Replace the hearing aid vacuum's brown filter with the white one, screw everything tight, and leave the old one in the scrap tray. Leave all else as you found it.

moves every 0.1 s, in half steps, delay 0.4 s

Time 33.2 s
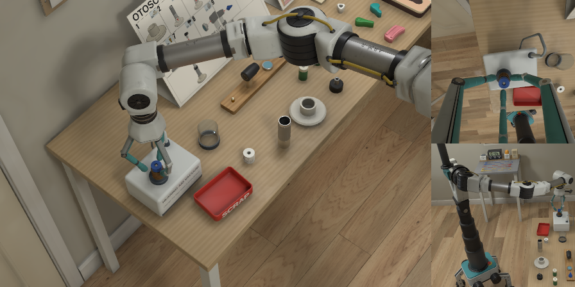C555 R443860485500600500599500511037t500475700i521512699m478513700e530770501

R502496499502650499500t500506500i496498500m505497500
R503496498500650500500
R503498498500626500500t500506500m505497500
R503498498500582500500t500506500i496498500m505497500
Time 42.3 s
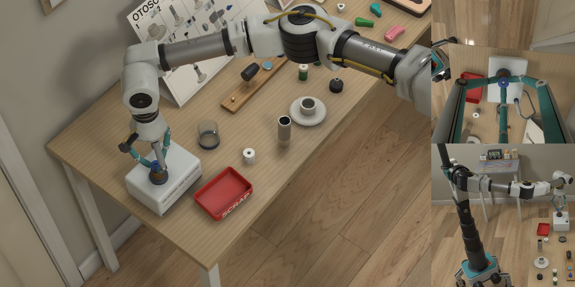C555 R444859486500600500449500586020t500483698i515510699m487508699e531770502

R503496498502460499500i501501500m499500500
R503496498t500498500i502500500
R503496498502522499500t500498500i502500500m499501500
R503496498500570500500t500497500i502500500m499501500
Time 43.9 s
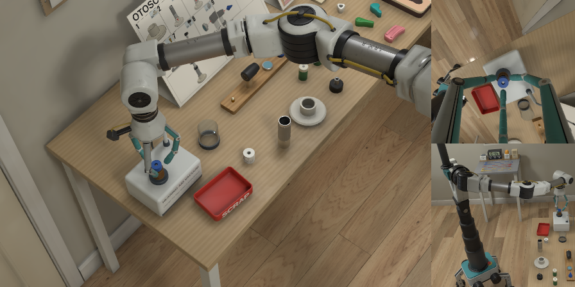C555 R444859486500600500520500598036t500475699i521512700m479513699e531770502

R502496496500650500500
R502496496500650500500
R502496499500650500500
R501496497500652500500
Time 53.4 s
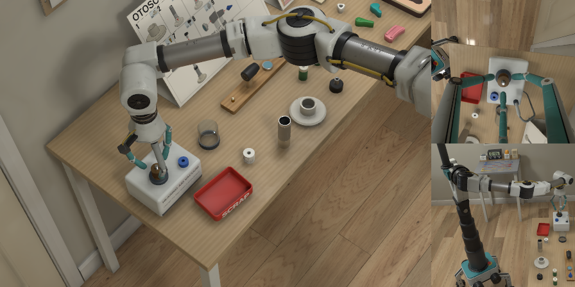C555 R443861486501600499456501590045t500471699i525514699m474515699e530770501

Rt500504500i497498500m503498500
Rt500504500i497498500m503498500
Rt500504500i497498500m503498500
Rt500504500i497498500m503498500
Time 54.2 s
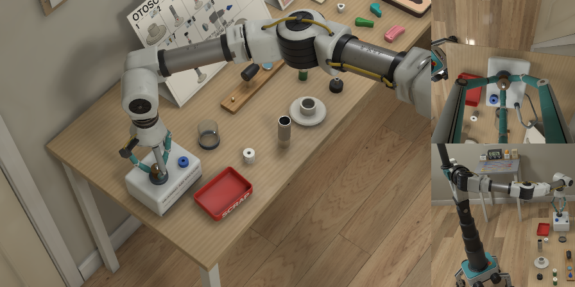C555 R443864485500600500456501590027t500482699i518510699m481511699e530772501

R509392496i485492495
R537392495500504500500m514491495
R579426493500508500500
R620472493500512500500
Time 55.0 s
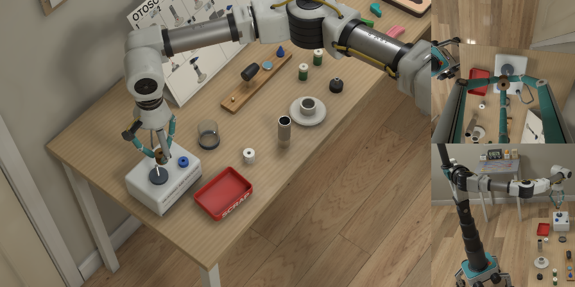C555 R450847485500600500458500591023t500483699i516509699m483510699e535764507

R583592491499514498500
R549596494499510498500
R526588495
R512570497
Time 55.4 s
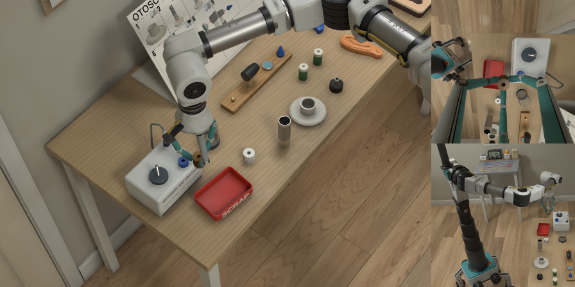C555 R472852484499600500466500594023t500483699i516509699m483510699e551765520

R505550497t500510497m513490495
R503530498500500500500
R502514499
hold
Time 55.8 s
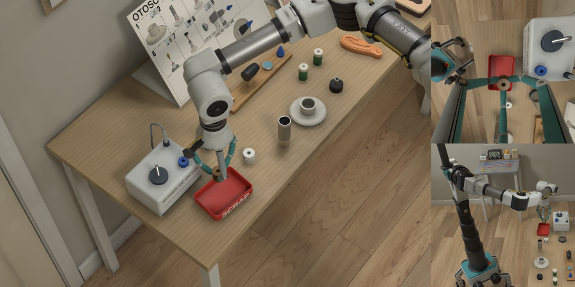C555 R480868483500600500471500596023t500483699i516509699m483510699e557769523

hold
hold
R501520497
R501542497
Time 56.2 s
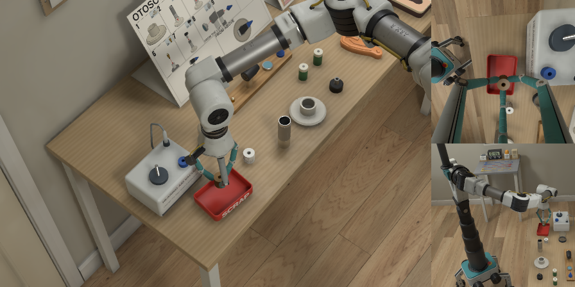C555 R481873484500600499472501596023t500483699i516509699m483510699e556771522

R502560499
R502562499
R503552498
R503538498t500508498i490494496m511493496
R502522496t500503499i497498499m504498499
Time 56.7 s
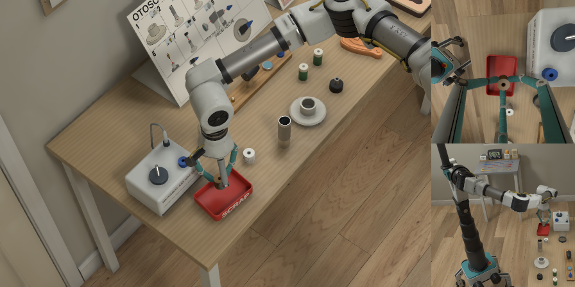C555 R481876483500600499471501596023t500483699i516509699m483510699e556773521

Rt500499500i501500500m499500500
R502502499501498502500t500499500i501501500m499500500
Rt500498500i501501500m498501500
Rt500498500i502501500m498501500
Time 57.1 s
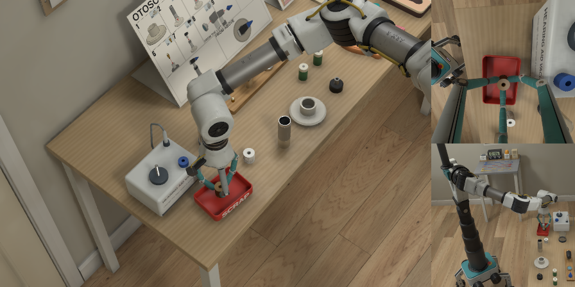C555 R481885483500600499471501596023t500483699i516509699m483510699e554777519

R502498499500500500500t500494500i505503500m495503500
Rt500491500i508504500m494504500
Rt500492500
hold
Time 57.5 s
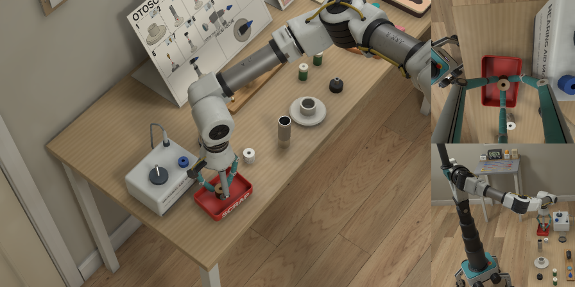C555 R481887483500600500471500596028t500481699i517510699m481511699e554777519

R501486497
R501466497
R503436501
R507404503
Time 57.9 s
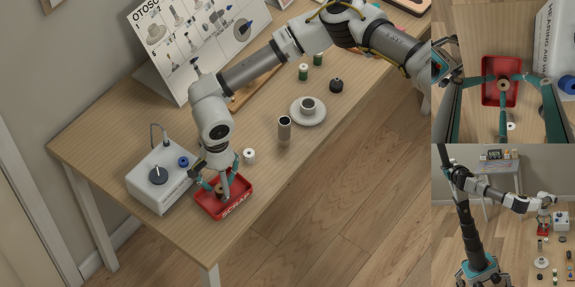C555 R481887484500600500471500596044t500472699i525514699m475514699e554777519

R520394523
R539400553
R562430584
R576462605
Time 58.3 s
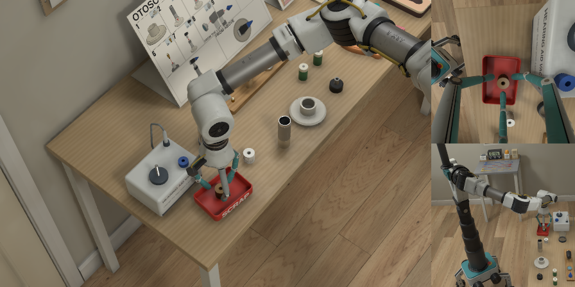C555 R481883484500600500471500596046t500471699i525514699m474515699e555776520

R580496608
R571526597
R554546575
R535560546
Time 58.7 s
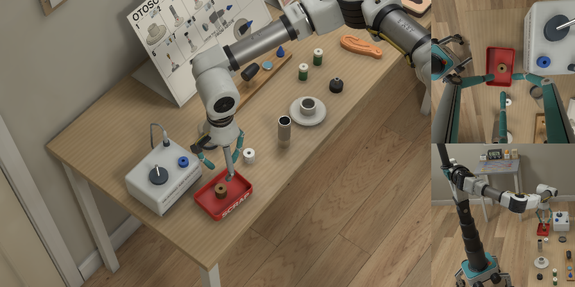C555 R485868490499600500471500596046t500471699i525514699m474515699e563768526

R518556524
R510546508
R506530501e491506497
hold
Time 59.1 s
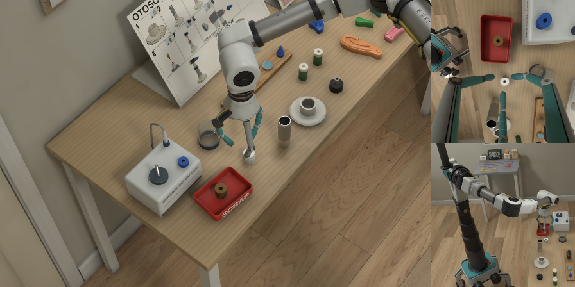C555 R497870507500600499471500596046t500471699i525514699m474515699e577765531

hold
hold
hold
R502512499
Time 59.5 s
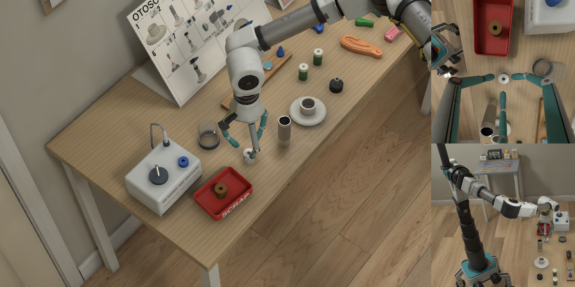C555 R499878510500600499471501596046t500471699i525514699m474515699e577767531

R502524499
R502536499
R503538501t500502500i498499500m502499500
R502532499t500504500i496498500m504498500
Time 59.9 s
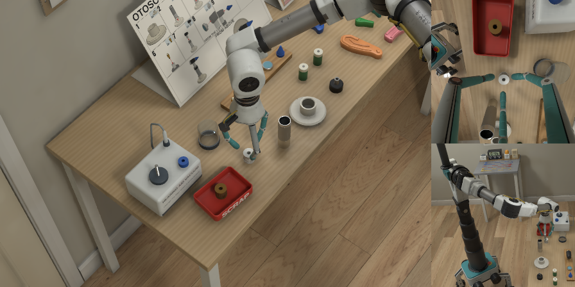C555 R499879510500600500471500596046t500471699i525514699m474515699e577767531

R502522499
R502512499t500504500i496498500m504498500
Rt500504500i496498500m504498500
Rm504498500
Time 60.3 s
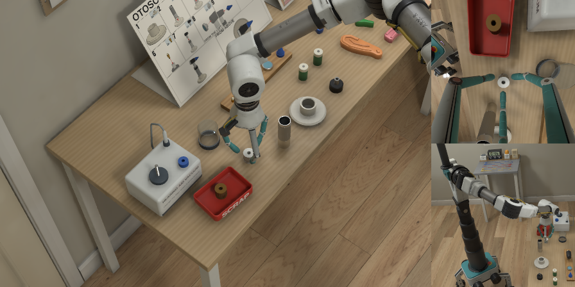C555 R499885510500600500471501596044t500472699i525514699m475514699e575769530

Rt500504500i497498500m504498500
Ri497498500m504498500
Rt500503500i497498500m504498500
Rt500504500i496498500m499500500
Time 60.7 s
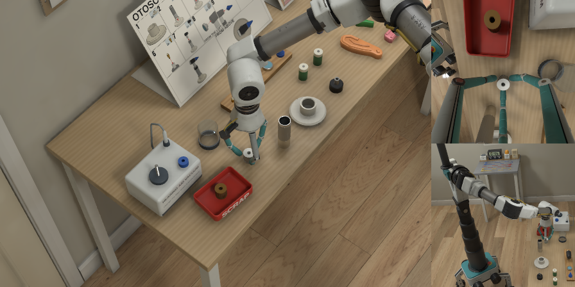C555 R499887511500600500471500596032t500477699i519511699m480512699e574770529

Rt500503499i495498498m505497498
R502486496t500507498i490494496m511493496
R502466496m512493496
R501434497t500507498
R502400499
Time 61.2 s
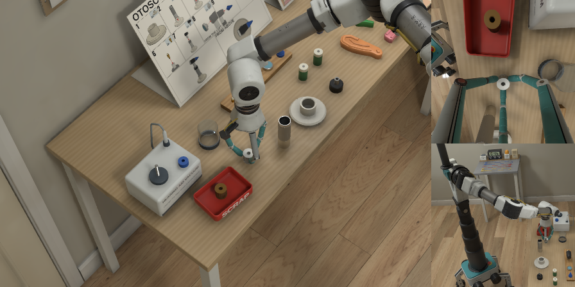C555 R499887511500600500471500596026t500481699i517510699m483510700e574770529

R501376497
R501362497500498500500i490495497
R492360491500496500500t500508497m511493496
R473364484499492498500t500509497i488494496m512493496
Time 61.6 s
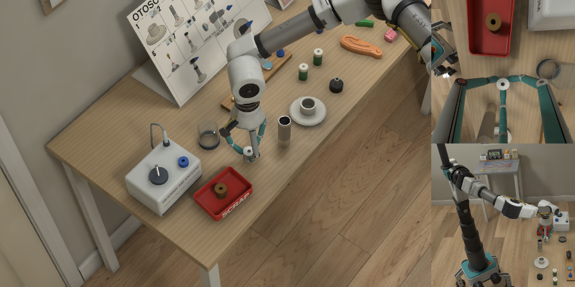C555 R499884510500600500471500596024t500481699i516509699m484509699e576768530

R446382473501492497500t500510497i487493496m514491495
R418410458501490497500i487492495
R395440449502492499500m515491494e398504469
R379466443500490500500e381508456
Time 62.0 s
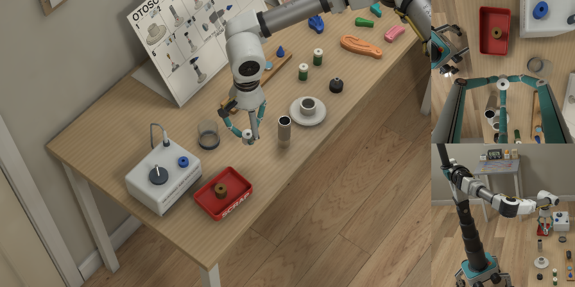C555 R499863510499600500470500595024t500481699i516509699m484509699e581762532

R374484439500490500500
R373492437500490500500
R374496439501490502500
R375496441501490502500
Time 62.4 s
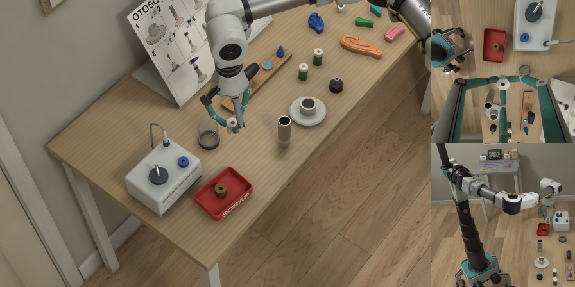C555 R488847505500600500465501594023t500482698i516509699m484509699e572761530

R383498442501492502500
R394500448501492502500
R414508456
R437520470502494503500
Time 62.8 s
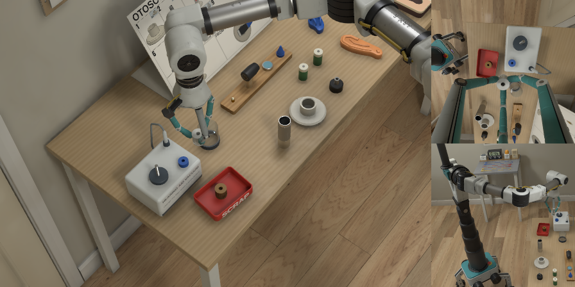C555 R467846496501600499460501592023t500482698i516509699m484509699e552762521

R461530480
R482530490i486493495m514490495
R494522494
hold
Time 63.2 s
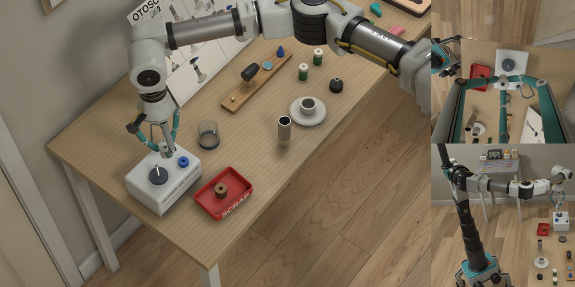C555 R449846488501600499456501590023t500482698i516509699m484509699e535764508

hold
hold
hold
R503498498500502500500
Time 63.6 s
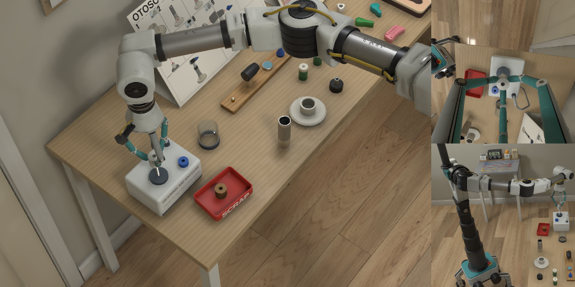C555 R443851486500600500455500589023t500482698i515509699m484509699e530766503

R503502498500510500500
R503506498500520500500
R502510496500526500500
R501510497500530500500
R501512497500530500500
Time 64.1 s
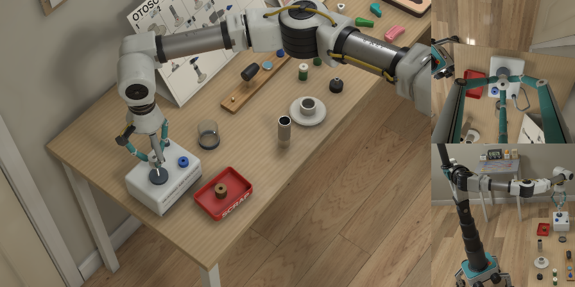C555 R443852486500600500455500589023t500482698i515509699m484509699e531767503

R502510499500530500500
R503506498
R503502498501512502500
hold
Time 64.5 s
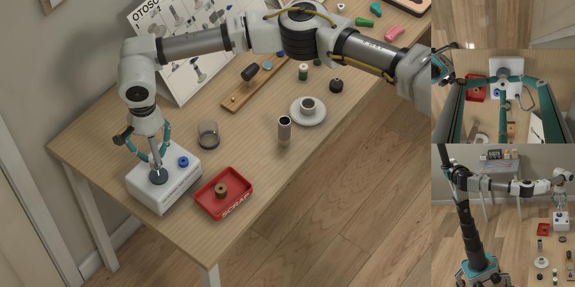C555 R443854486500600500468500595023t500482698i515509699m484509699e530768502

hold
R502496496500500500500
hold
R502504496
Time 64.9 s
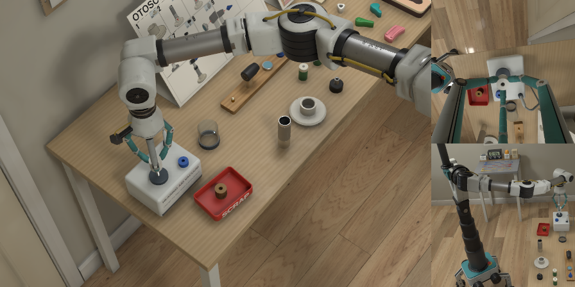C555 R443855486500600500479500598023t500482698i515509699m484509699e530768502

R503518498
R503532498i487492496m515492495
R503540498
R502536499
R502528499
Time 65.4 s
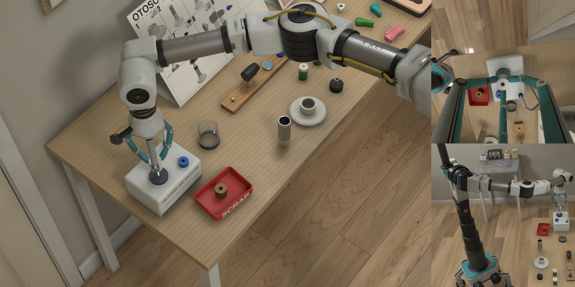C555 R443855486500600500479500598023t500482698i515509699m484509699e530768502

R502518499t500505499i493496498m507495498
R503510498t500501500i499500500m500499500
R503502498500498500500t500499500i501501500m499500500
Rt500499500i501501500m499501500
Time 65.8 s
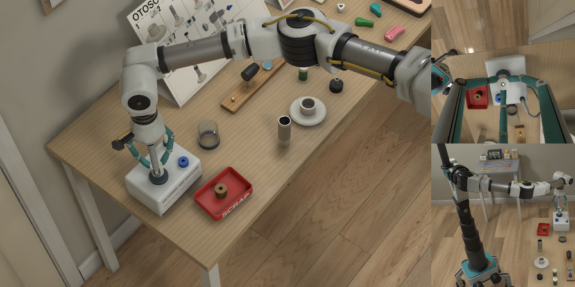C555 R443861486500600500479500598023t500482698i516509699m485510699e530771501

Rt500498500i502501500m499501500
Rt500497500i502501500m498501500
Rt500491500i508504500m493504500
Rt500493500i507504500m493504500
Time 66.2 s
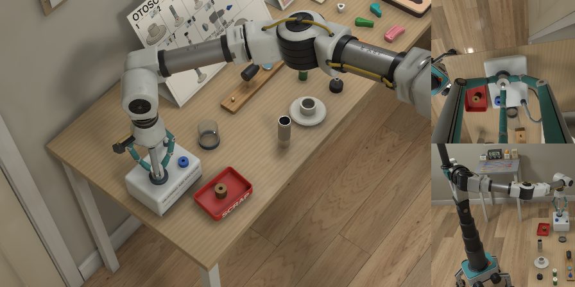C555 R443864486500600500479500598026t500480699i517510699m483510699e530772500

Rt500495500
R502494496
R502482496500492500500
R503464498500482500500t500500501
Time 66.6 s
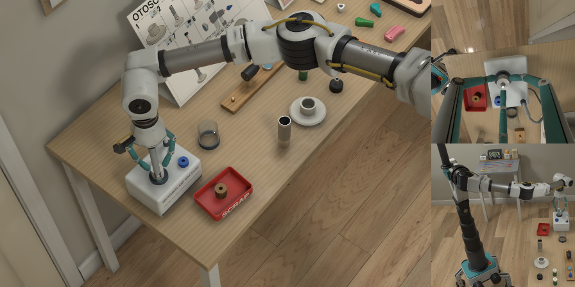C555 R443864486500600500478500598039t500473699i523513699m478513699e530772500

R506438501500474500500
R514422507500468500500
R541430523500468500500
R570454541500470500500
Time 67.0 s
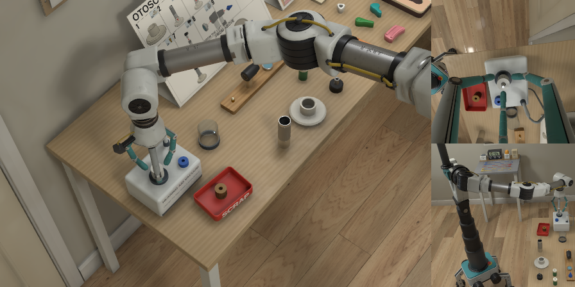C555 R443863486500600500477500597045t500471699i525514699m475515699e530772500

R582494549500480500500
R577522545
R553544530
R530552514
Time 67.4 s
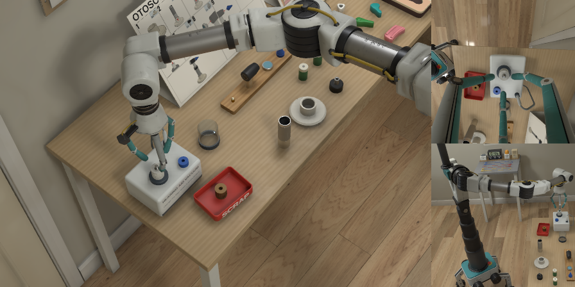C555 R446853488500600500461500592045t500471700i525514699m475515699e532768504

R514544503
R506534498
hold
hold
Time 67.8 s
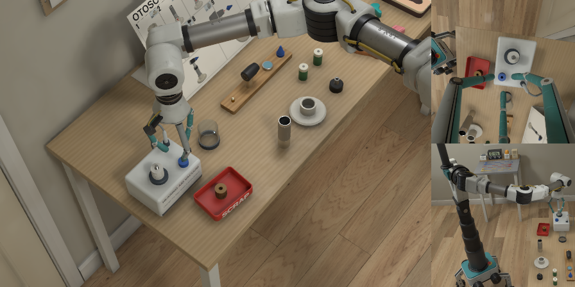C555 R457856495500600500454500589045t500471700i525514699m475515699e543767514

hold
hold
R503512498t500501500
R502526496t500506499i494497499m506496499
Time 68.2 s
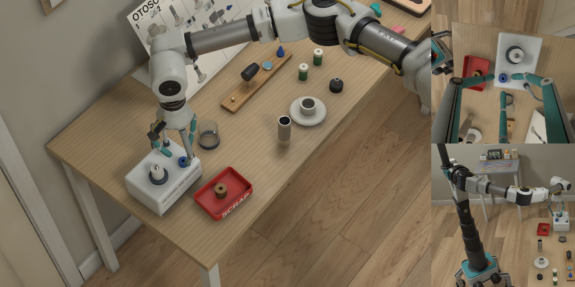C555 R458862495500600500454500589045t500471700i525514699m475515699e544770514

R502536496t500501500i499500500m501499500
R502536496t500502500i499499500m501499500
R503530498t500505500i497498500m503498500
R505522497t500505500i496498500
R503512498t500505500i496498500m503498500
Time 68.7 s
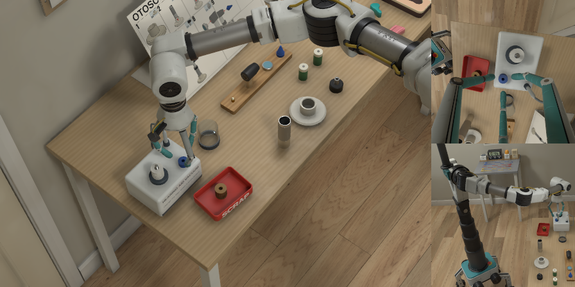C555 R458864495500600500455501589042t500473700i524514699m476514699e544771514

Rt500505500i497498500m503498500
Rt500505500i497498501m503498501
Rt500505500i497498500m503498500
Rt500505500i496498500m504498500
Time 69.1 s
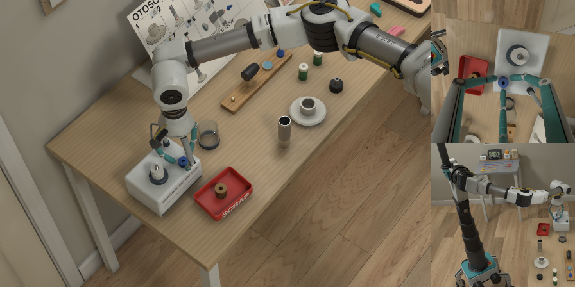C555 R459869495500600500455501589032t500478699i520512699m480511699e543773513

Rt500501500i495497500m505498500
Rt500503498i495497498m505497498
Rt500509497i489493496m511493496
R502488496t500514495i483491493m517490493
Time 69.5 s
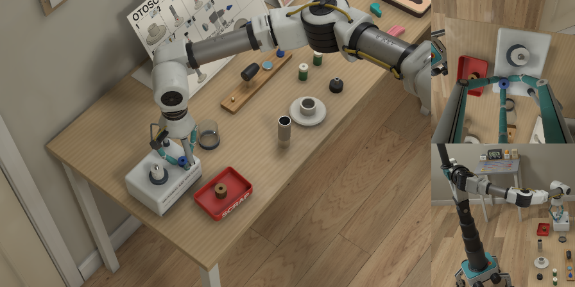C555 R458870495500600500455500589024t500484700i517510700m483510700e543774513

R502470496t500514495i482491493
R501440497m517490493
R501410497t500512496i483490493
R488398489500486500500m518490493
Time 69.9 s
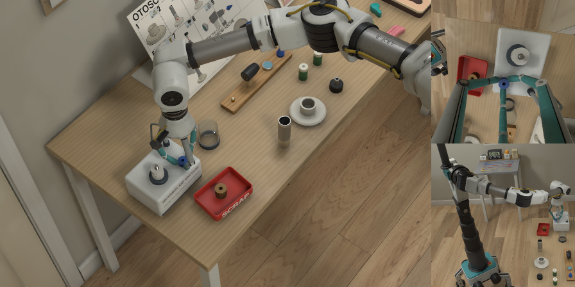C555 R459870495500600500455500589021t500485699i516509699m484509699e543774513

R466404474500460500500
R445432460500428500500
R432462451502402499500
R437490455502392499500
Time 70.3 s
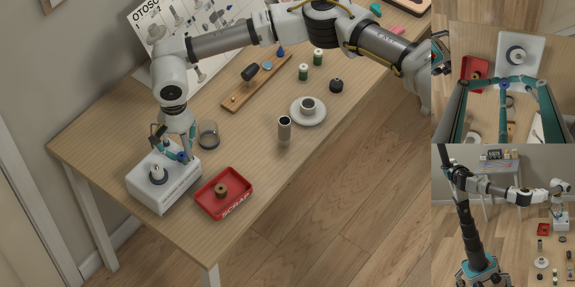C555 R458863495500600500454500589019t500487698i515509699m484509699e544771514

R450512464502390499500
R467522476500408500500
R484526487501438502500
R496520493
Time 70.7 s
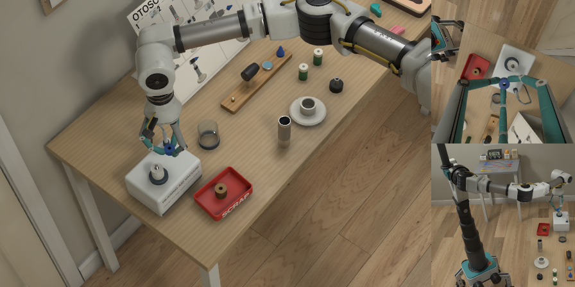C555 R451851490500600499429501571019t500487698i516509699m485509699e538766510

R501510497501488502500
hold
hold
hold
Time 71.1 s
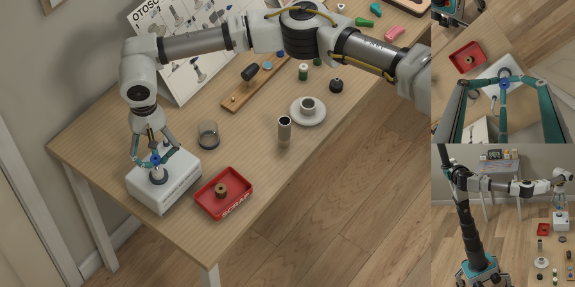C555 R444854486501600500403501525019t500487698i516509699m485509699e531768503

R503498498500502500500
R505502497500514500500
R505506497500528500500
R504508495500540500500t500511497i482491493
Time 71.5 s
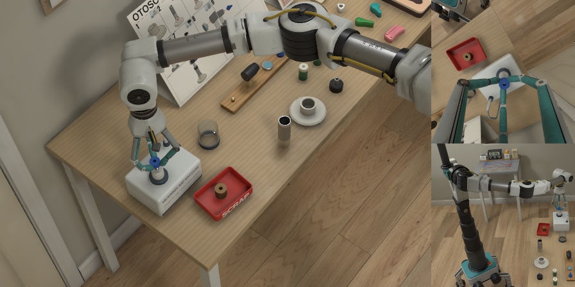C555 R444856486500600500402500520019t500487698i516509699m485509699e531768502

R502510496500546500500
R502510496500548500500
R502510496500548500500
R502510496501546502500
R502508496501544502500
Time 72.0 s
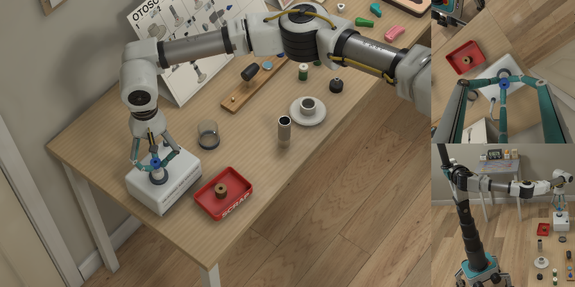C555 R444857486501600500405501531020t500487698i515509699m485509699e531769502

R502506496501532502500
hold
hold
hold
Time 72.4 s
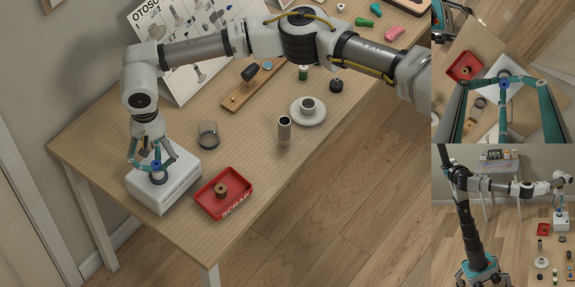C555 R444859485501600500417501555020t500486699i515509699m484509699e531770502

hold
R503500498500522500500
R502500496500550500500
R502500496500588500500e495498496
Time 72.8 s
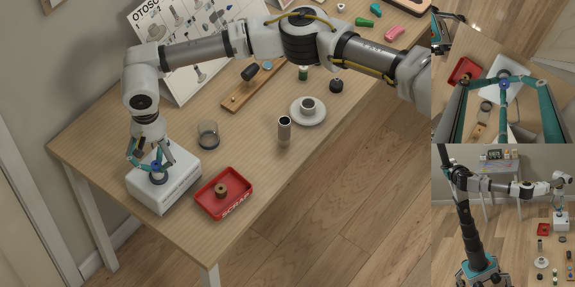C555 R444859485500600500425500566019t500486699i515509699m485509699e531770502

R502500496500618500500
R501500497500638500500
R501500497500646500500
R502500499500648500500
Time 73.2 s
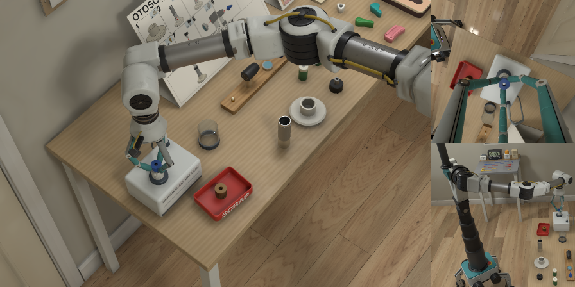C555 R444859485500600500436500577019t500487699i515509699m485509699e531771502

R502500499500650500500
R502500499500650500500
R503500501500650500500
R504500499500650500500
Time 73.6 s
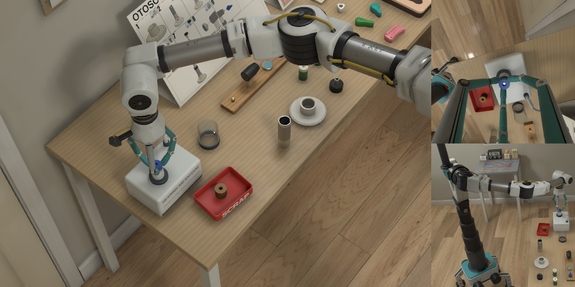C555 R443859485500600500504500600019t500487699i516509699m485509699e530770502

R504500499500650500500i481493493
R504500499500652500500
R504500499500652500500
R507500500500650500500
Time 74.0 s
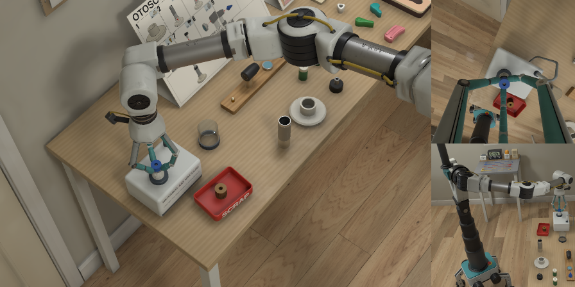C555 R443859485500600500577500564019t500486699i516508699m486509699e530771501

R507500500500650500500
R506500498500650500500
R506500498499650498500
R508500497499650498500
